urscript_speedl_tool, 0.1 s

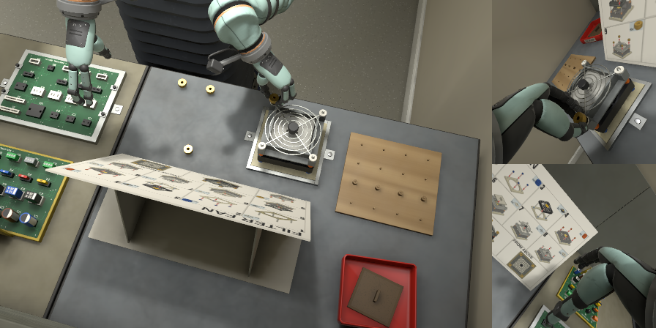R -263 689 460, 0 100 0, -25 0 -97, 81, tips 13 -10 103, 18 89 104, 3 90 105. L 56 834 507, 1 100 0, -88 1 47, 14, tips 13 -25 104, 20 -52 105, 6 -52 105. Base. Camera 933, 0 92 39, 100 0 0

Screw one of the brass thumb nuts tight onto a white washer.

speedl(in_tool([0.000, 0.000, 0.000, 0.00, 0.00, 0.00]), a=5) # right
rq_move(0) # right
set_thumb([0.000, 0.000, 0.000]) # right
set_index([0.000, 0.000, 0.000]) # right
set_middle([0.000, 0.000, 0.000]) # right
speedl(in_tool([-0.003, -0.001, 0.008, 0.00, 0.00, 0.00]), a=5) # left
rq_move(254) # left
set_thumb([0.000, 0.000, 0.000]) # left
set_index([0.000, 0.000, 0.000]) # left
set_middle([0.000, 0.000, 0.000]) # left
set_base([0.000, 0.000, 0.00])
